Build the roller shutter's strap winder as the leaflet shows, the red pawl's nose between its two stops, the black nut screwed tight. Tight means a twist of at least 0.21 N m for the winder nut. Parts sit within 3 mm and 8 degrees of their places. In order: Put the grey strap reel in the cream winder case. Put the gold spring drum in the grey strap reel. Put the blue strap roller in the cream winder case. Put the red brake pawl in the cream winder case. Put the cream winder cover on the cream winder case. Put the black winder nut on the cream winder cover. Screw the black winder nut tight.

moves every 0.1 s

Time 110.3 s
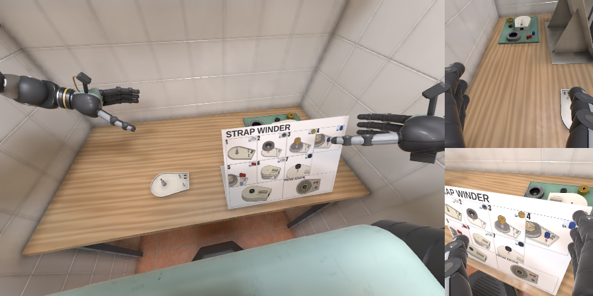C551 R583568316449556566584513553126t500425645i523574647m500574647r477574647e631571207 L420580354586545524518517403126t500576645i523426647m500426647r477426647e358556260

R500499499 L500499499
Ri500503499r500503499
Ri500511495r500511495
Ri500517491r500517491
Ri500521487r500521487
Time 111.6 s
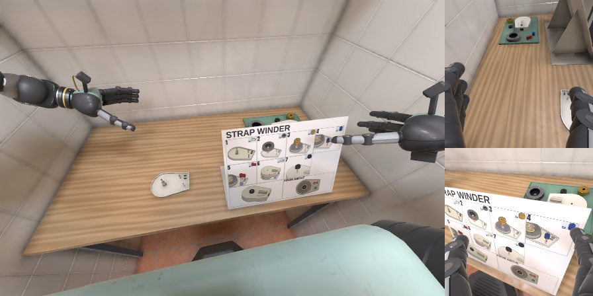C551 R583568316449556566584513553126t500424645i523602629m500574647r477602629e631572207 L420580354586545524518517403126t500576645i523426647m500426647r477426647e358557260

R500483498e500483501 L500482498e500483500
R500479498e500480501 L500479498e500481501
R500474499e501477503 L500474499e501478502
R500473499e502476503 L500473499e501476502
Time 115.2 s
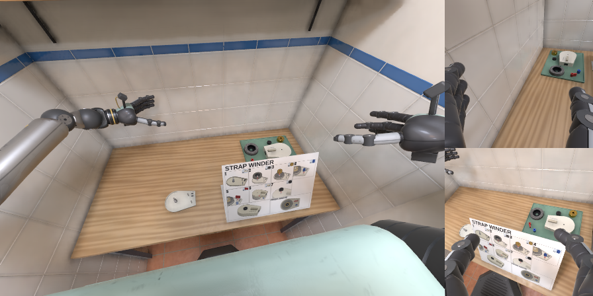C551 R583568315449556566584513553090t500441647i523602630m500548648r477602630e631571207 L425605385579525555552518417126t500576645i523426647m500426647r477426647e366578266

Rt500502499 L503533523504486492500
L503536520504485492500e515533497
Rm500505499 L501536516504485492500
L500535512504485492500
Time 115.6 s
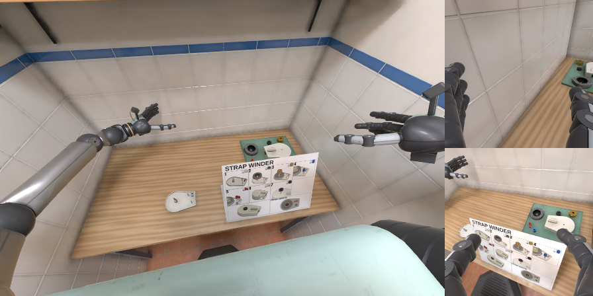C551 R583568316449556566584513553098t500441645i523603629m500557647r477603629e630571207 L425621394568513572571514431126t500576645i523426647m500426647r477426647e372592265

L500537507504484492500
L499536504504484492500
L498535500504485492500
L498531498504486492500
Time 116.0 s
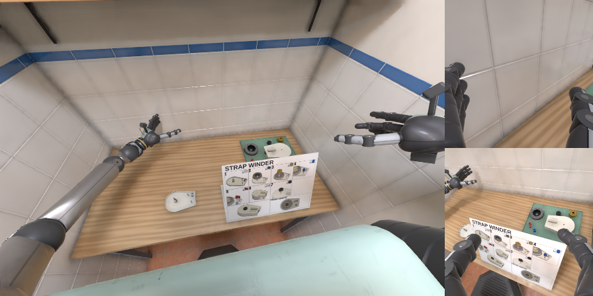C551 R583568316449556566584513553099t500441645i523603629m500557647r477603629e630571207 L425637396551502586585508449126t500576645i523426647m500426647r477426647e381608260

L499524497503489494500
L499516497502493496500
L498506499
hold
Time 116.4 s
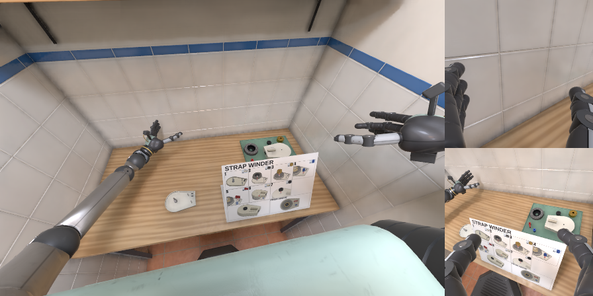C551 R583568316449556566584514553099t500441645i523603629m500557647r477603629e630571207 L424643396544498590590505456126t500576645i523426647m500426647r477426647e387615258

L500499499501499500500
hold
L500499498500500500500
hold
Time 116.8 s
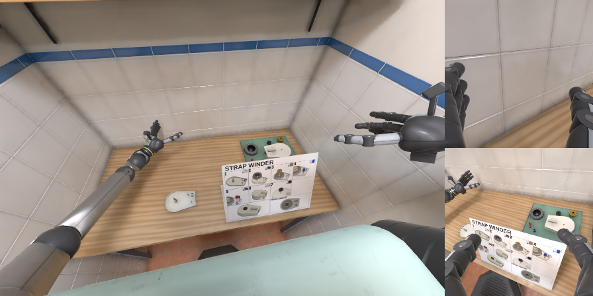C551 R583568316449556566584514553099t500441645i523603629m500557647r477603629e630571207 L424643395543498590590505457126t500576645i523426647m500426647r477426647e388615257

hold
R499499498 L500498499
R499498497 L500498498
L499498498
R499499498
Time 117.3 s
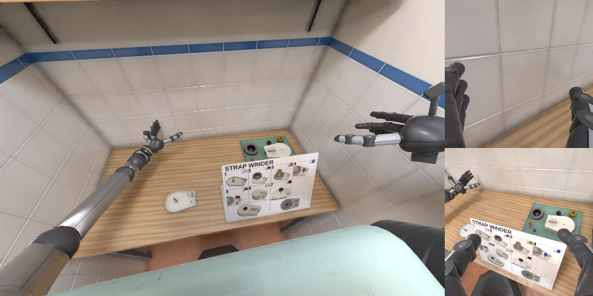C551 R583568315449556566584514553099t500441645i523603629m500557647r477603629e630571207 L424642395543498590590505457126t500576645i523426647m500426647r477426647e387615257

hold
hold
B501500504
B502500516
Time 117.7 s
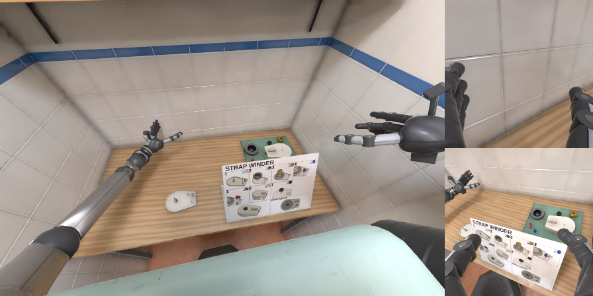C551 R582568315449556566584514553099t500441645i523603629m500557647r477603629e630571206 L424642395543497590590505457126t500576645i523426647m500426647r477426647e387615258

B504500533
B506500547
B507499558
B508499564
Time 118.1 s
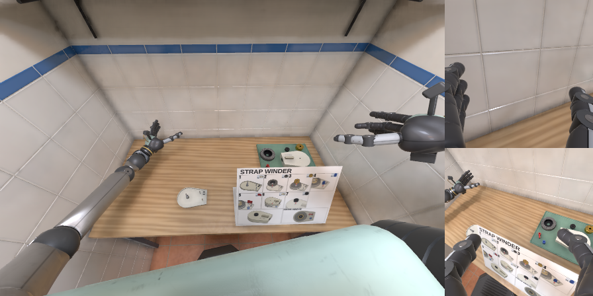C551 R582568315449556565584514553099t500441645i523603629m500557647r477603629e630571203 L424642395543498590590505457126t500576645i523426647m500426647r477426647e389615260

B508500566
B507500560
B506500551
B505500540
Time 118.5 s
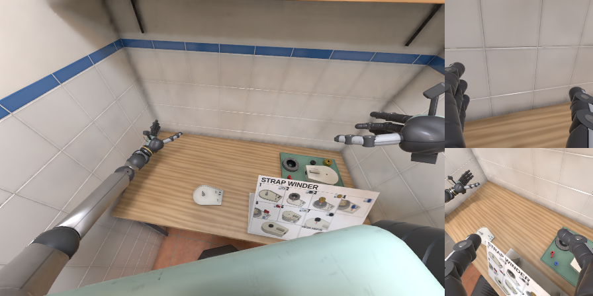C551 R583568315449556565584513553099t500441645i523603629m500557647r477603629e630571204 L424642395543498590590505457126t500576645i523426647m500426647r477426647e388615258

B503500524
hold
hold
hold
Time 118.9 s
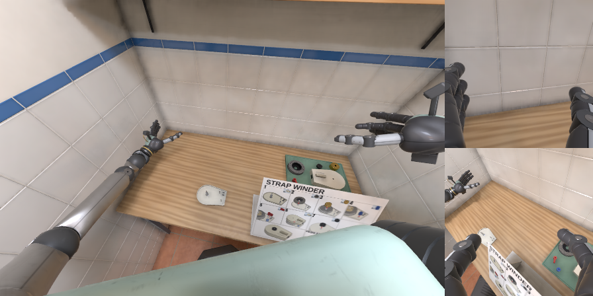C551 R583568315449556566584514553099t500441645i523603629m500557647r477603629e630571207 L424642395543497590590505457126t500576645i523426647m500426647r477426647e387615257

hold
hold
hold
hold
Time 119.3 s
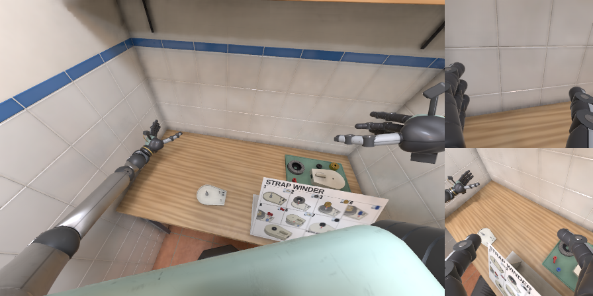C551 R582568315449556566584514553099t500441645i523603629m500557647r477603629e630571207 L424642395543498590590505457126t500576645i523426647m500426647r477426647e387615257

R500499499499501501500
R501500501498503502500
R501501503496504504500
R501501505495505505500
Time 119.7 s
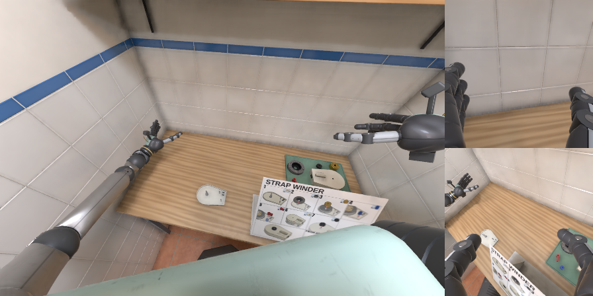C551 R583569317450557565585520549099t500441645i523603629m500557647r477603629e631570208 L424642395543498590590505457126t500576645i523426647m500426647r477426647e387615257

R501501508494507507500
R502502509492508508500
R503503510491510509500
R503504511490511510500
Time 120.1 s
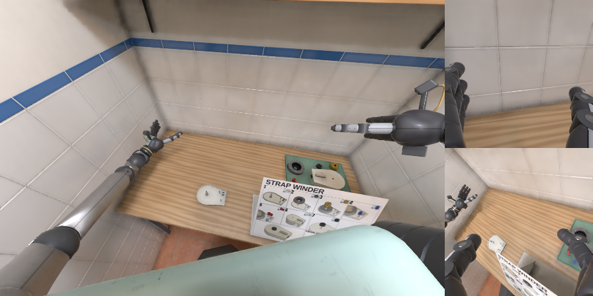C551 R584570322451558565587537533099t500441645i523603629m500557647r477603629e633568211 L424642395543498590590505457126t500576645i523426647m500426647r477426647e387615257

R503506513489513512500
R503507515488514512500
R504508517487515513500e506487513
R503510518486517514500
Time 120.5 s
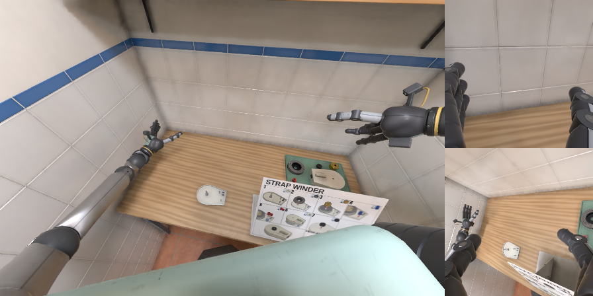C551 R586574329453561564581558506099t500441645i523603629m500557647r477603629e635564216 L424642395543498590590505457126t500576645i523426647m500426647r477426647e387615257

R503512519484519515500
R504514520484520515500
R504517520483522515500
R504519520483523516500
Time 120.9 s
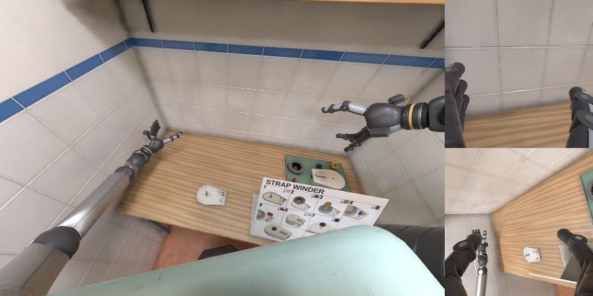C551 R588581339457566562561572466099t500441645i523603629m500557647r477603629e638559225 L424642395543498590590505457126t500576645i523426647m500426647r477426647e387615257

R504521521482525516500
R504523520482526516500
R504526520482527516500
R505529520483528515500
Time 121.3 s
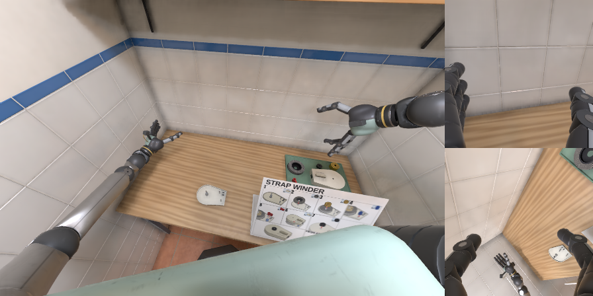C551 R591593349463572558521568429099t500441645i523603629m500557647r477603629e639556235 L424642395543498590590505457126t500576645i523426647m500426647r477426647e387615257

R505530519483529514500
R504531517483530514500
R504534515484531513500
R505535513485531512500
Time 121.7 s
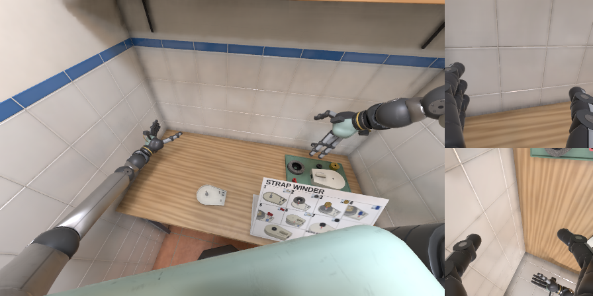C551 R593608356472579554473547416099t500441645i523603629m500557646r477603629e639554246 L424642395543498590590505457126t500576645i523426647m500426647r477426647e387615257

R505535512486531511500
R505537511487532511500
R505538509488532510500
R506537507489531508500
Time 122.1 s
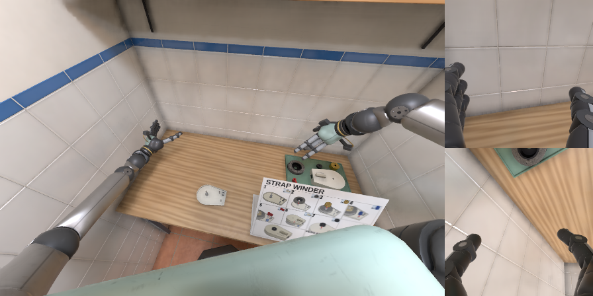C551 R596625362482586548429523433099t500441645i523603629m500557646r477603629e638553257 L424642395543498590590505457126t500576645i523426647m500426647r477426647e387615256

R506536505490531507500
R506536503492531506500
R506534502493529505500
R506532500494528505500
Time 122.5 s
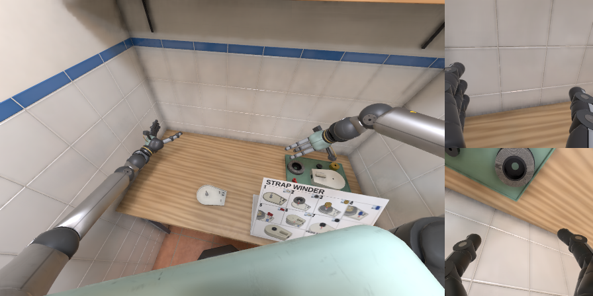C551 R599641363494590542405508469099t500441645i523603629m500557646r477603629e636554267 L424642395543498590590505457126t500576645i523426647m500426647r477426647e387615256

R506531499496527504500
R506529498497525503500
R506527497497524502500
R505524497498522501500
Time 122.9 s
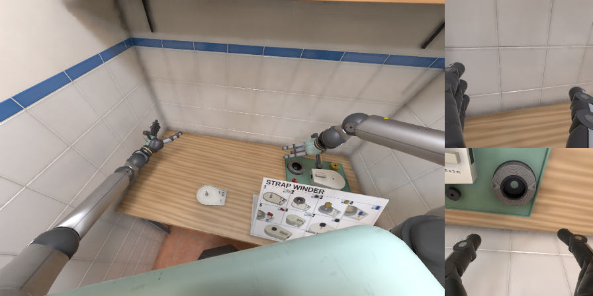C551 R602655363505593537400502507099t500441645i523603629m500557646r477603629e633557274 L424642395543498590590505457126t500576645i523426647m500426647r477426647e387615256

R504523497499520501500e492505517
R504519497500517501500e493503514
R504517497500516501500
R504515496500514500500
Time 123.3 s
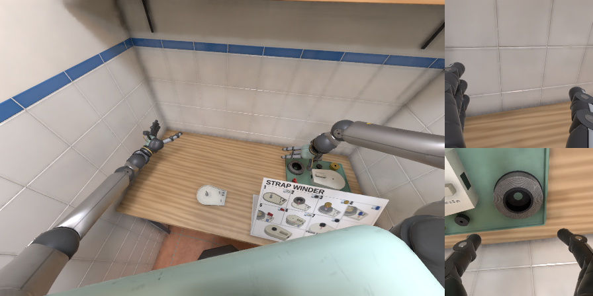C551 R605664362512593534405501533099t500441645i523603629m500557646r477603629e630559280 L424642395543498590590505457126t500576645i523426647m500426647r477426647e387615256

R503512496501512500500
R503510497501510500500
R502508497501507500500
R501505498501505500500
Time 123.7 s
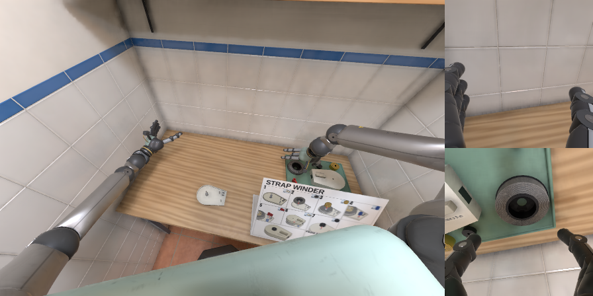C551 R606669361517593533411500545099t500441645i523603629m500557646r477603629e628562282 L424642395543498590590505457126t500576645i523426647m500426647r477426647e387615256

R501503498500504500500
hold
hold
R499499498
hold
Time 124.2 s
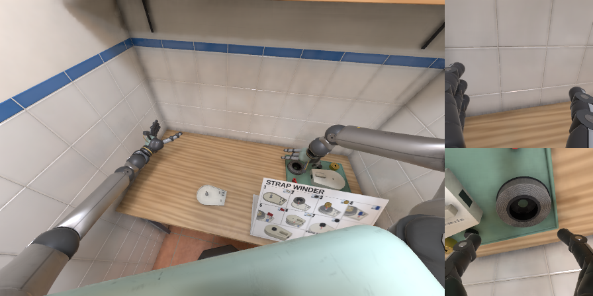C551 R606670361518593533412500548099t500441645i523603629m500557646r477603629e628562283 L424642395543498590590505457126t500576645i523426647m500426647r477426647e387615256

hold
R498504500
R496509501
R495514501
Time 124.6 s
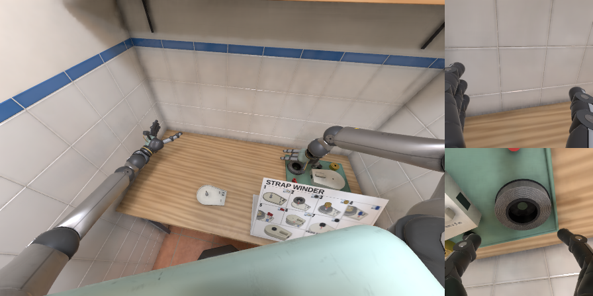C551 R605672361518593533412500548099t500441645i523603629m500557646r477603629e627563284 L424642395543498590590505457126t500576645i523426647m500426647r477426647e387615256

R495518501e490506514
R497519500501500499500e491507512
R498516501
R499515498
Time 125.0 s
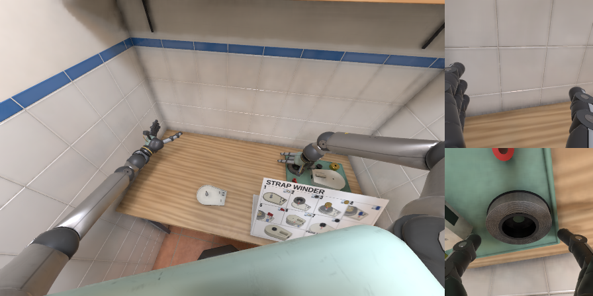C551 R604680362518593533412500548099t500441645i523603629m500557646r477603629e624566288 L424642395543498590590505457126t500576645i523426647m500426647r477426647e387615256

R499511499
R500506498
R499501499
hold
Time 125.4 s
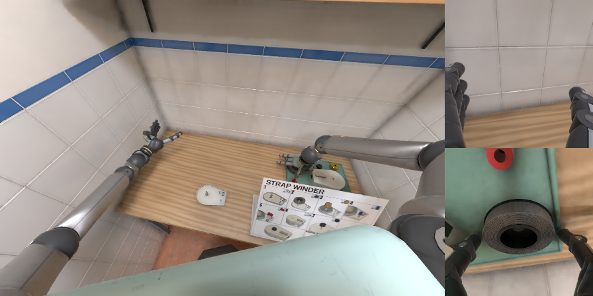C551 R604684362518592533412500548099t500441645i523603629m500557646r477603629e623567289 L424642395543498590590505457126t500576645i523426647m500426647r477426647e387615256

hold
Rt500503500m500498500
Rt500506500m500495500
Rm500495500
Rm500495500
Rm500495500
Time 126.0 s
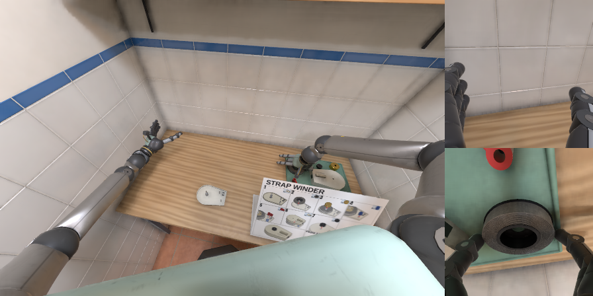C551 R604684362518593533412500548088t500446645i523603629m500552646r477603629e623567289 L424642395543498590590505457126t500576645i523426647m500426647r477426647e387615256

Rm500495500
Rt500502500m500499500
Ri500499501m500494500r500499501
Rt500510500i500497503m500482499r500497503
Rt500518500i500494505m500470497r500494505
R500498499t500521499i500493506m500468496r500493506
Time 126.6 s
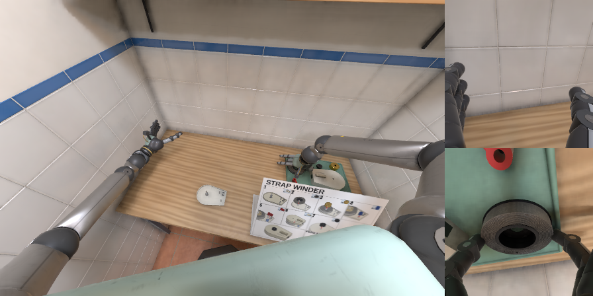C551 R604684362518593533412500548083t500447645i523599632m500547646r477599632e623567289 L424642395543498590590505457126t500576645i523426647m500426647r477426647e387615256

R500492499t500524498i500493505m500467495r500493505
R499484499i500494505r500494505
R495474499500499500500i500493505r500493505
R491469499500498500500t500523499i500493504r500493504
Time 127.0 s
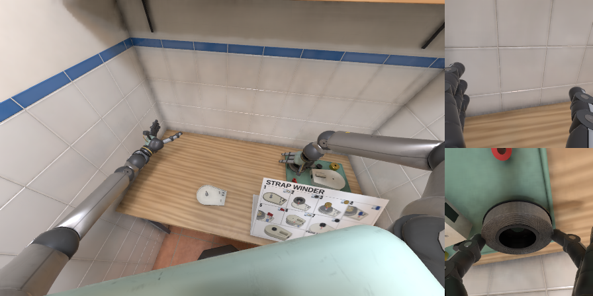C551 R603676362518593533412500547082t500448645i523591638m500547646r477591638e625565287 L424642395543498590590505457126t500576645i523426647m500426647r477426647e387615256

R481471499500495500500
R471477498500493500500i500495503r500495503
R459484499500490500500i500493504r500493504
R452491499500488500500e488499518
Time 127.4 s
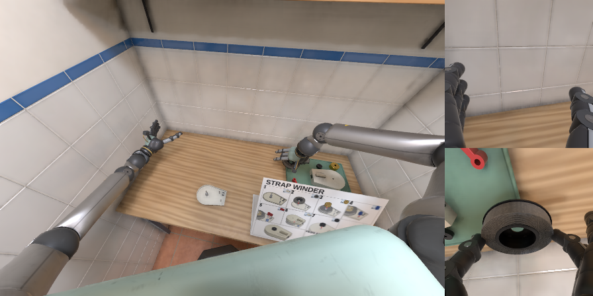C551 R588667362513592536406500535082t500448645i523584643m500547646r477584643e625563288 L424642395543498590590505457126t500576645i523426647m500426647r477426647e387615256

R450494498499487500500e485500521
R449494498500486500500e483501521
R448495498500487500500
R449495497500487500500
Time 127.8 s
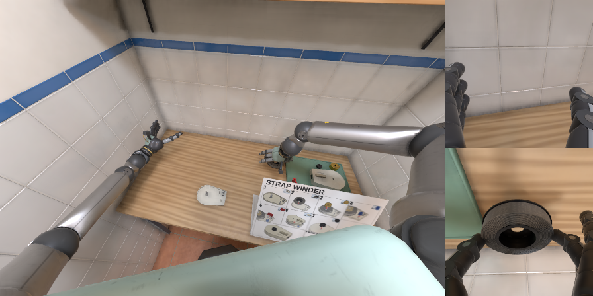C551 R566666362506593537401500515082t500448645i523581644m500547646r477581644e618563296 L424642395543498590590505457126t500576645i523426647m500426647r477426647e387615256

R448495497500486500500i500498500r500498500
R449495498500487500500
R449495499500487500500i500498501r500498501e473502524
R449495499500487500500e470501524
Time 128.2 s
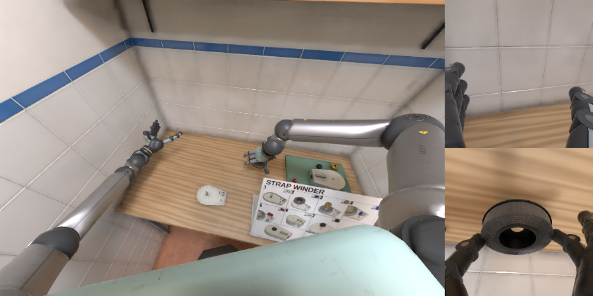C551 R543664361499593538400501495082t500447645i523579645m500547646r477579645e609565306 L424642395543498590590505457126t500576645i523426647m500426647r477426647e387615256

R448495498500486500500e470503522
R449495498500486501500e469501520
R449495496500486501500e467501519
R451496493500486500500
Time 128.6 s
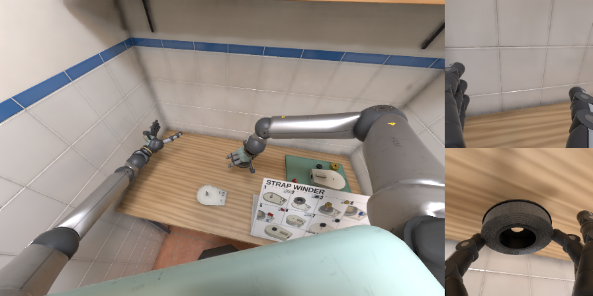C551 R520662360490593536403500474082t500447645i523578645m500547646r477578645e596565315 L424642394543497590590505457126t500576645i523426647m500426647r477426647e387615256

R454499487500487500500
R456500483500487500500
R459501477500486501500
R462502473500486501500e477503508
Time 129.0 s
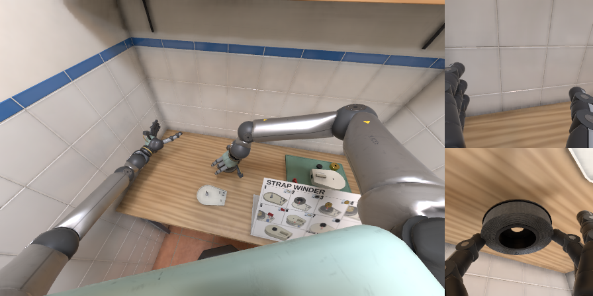C551 R501663352483593533411500455082t500447645i523578645m500547646r477578645e584567320 L424642394543497590590505457126t500576645i523426647m500426647r477426647e388615256

R465504468500487500500
R467505464500487500500
R468507461500486500500
R470507461500487500500
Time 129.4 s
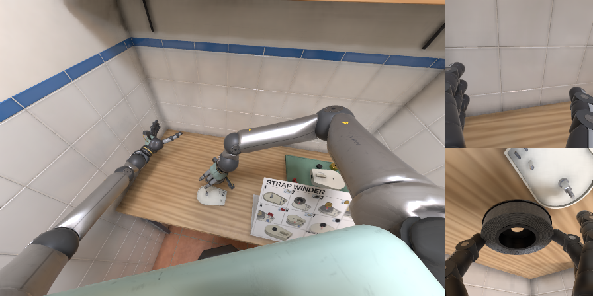C551 R486666337477593529422500437082t500447645i523578645m500547646r477578645e574570323 L424642394543497590590505457126t500576645i523426647m500426647r477426647e388615256

R472506462500488500500
R475505466500489501500
R482503475500492501500e483504501
R489502484500494500500
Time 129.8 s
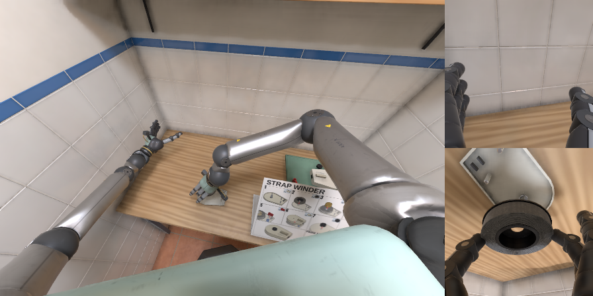C551 R476668324472593526432500427082t500447645i523578645m500547646r477578645e565574324 L424642395543497590590505457126t500576645i523426647m500426647r477426647e388615256

R495501492
hold
hold
hold
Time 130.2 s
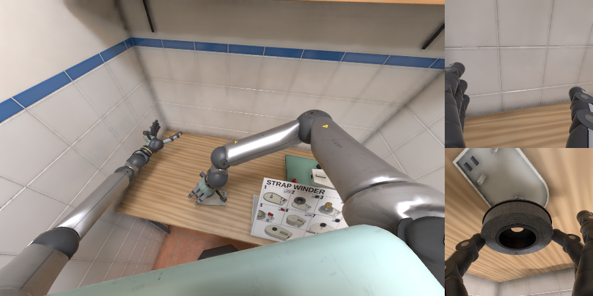C551 R475668323472593525433500426082t500447645i523578645m500547646r477578645e563575324 L424642395543497590590505457126t500576645i523426647m500426647r477426647e388615256

hold
hold
hold
R502499500
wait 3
R500502498
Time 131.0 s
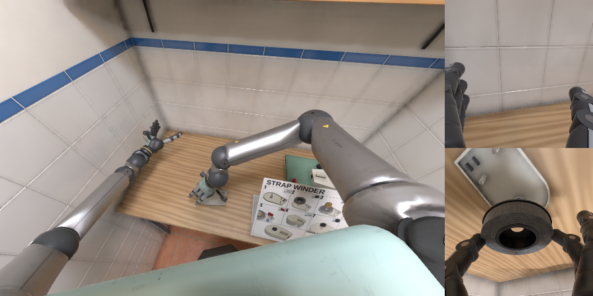C551 R475668323472593525433500426082t500447645i523578645m500547646r477578645e563574324 L424642395543497590590505457126t500576645i523426647m500426647r477426647e388615256

R500506497
R500508496
R501508496500500499500
R501510497
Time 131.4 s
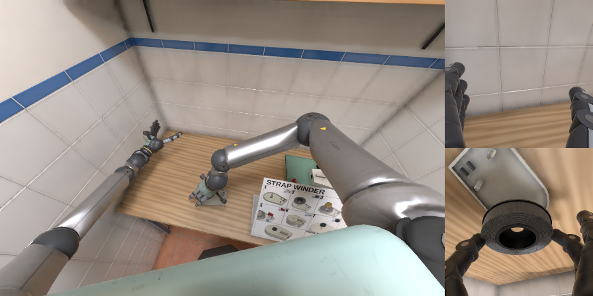C551 R475672322473593525433501426082t500447645i523578645m500547646r477578645e562577324 L424642395543497590590505457126t500576645i523426647m500426647r477426647e388615256

R501513498
R501514498
R501511499
R501510500
